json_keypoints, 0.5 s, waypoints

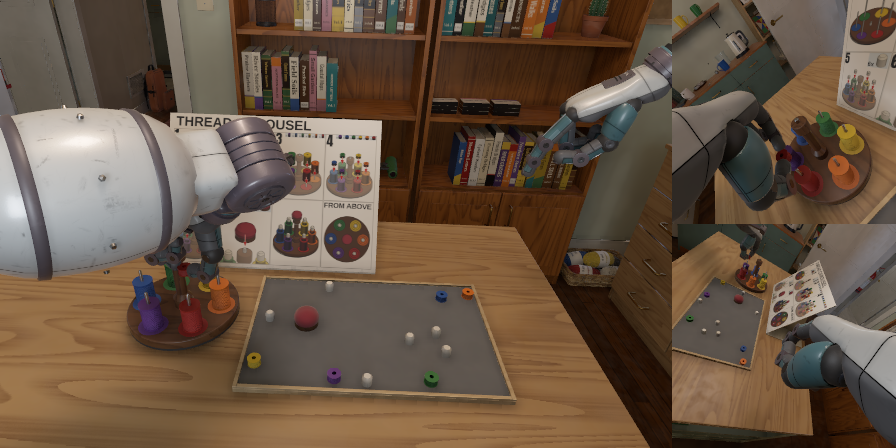R 802 -261 251, 0 0 -100, 39 92 0, 0, tips 44 96 117, 40 136 150, 8 50 80. L 734 367 127, 7 11 -99, -41 -90 -13, 6, tips 24 -38 133, 27 -74 135, 9 -56 79. Camera 181 204 530, 86 -10 -50, -10 -99 3
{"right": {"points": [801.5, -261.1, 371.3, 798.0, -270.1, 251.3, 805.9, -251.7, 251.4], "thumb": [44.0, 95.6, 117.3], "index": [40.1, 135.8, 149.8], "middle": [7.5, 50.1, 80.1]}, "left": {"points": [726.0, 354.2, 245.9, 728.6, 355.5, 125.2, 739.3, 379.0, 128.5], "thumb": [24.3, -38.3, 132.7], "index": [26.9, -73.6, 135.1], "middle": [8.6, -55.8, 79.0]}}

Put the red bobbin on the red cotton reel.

{"right": {"points": [801.6, -261.0, 371.2, 798.1, -270.1, 251.2, 806.0, -251.7, 251.2], "thumb": [43.9, 95.6, 117.3], "index": [40.4, 135.6, 149.4], "middle": [7.5, 49.5, 80.4]}, "left": {"points": [727.4, 355.8, 216.8, 729.9, 360.0, 96.4, 738.0, 378.1, 98.9], "thumb": [24.5, -43.0, 130.6], "index": [27.1, -69.0, 133.2], "middle": [8.7, -55.9, 79.0]}}
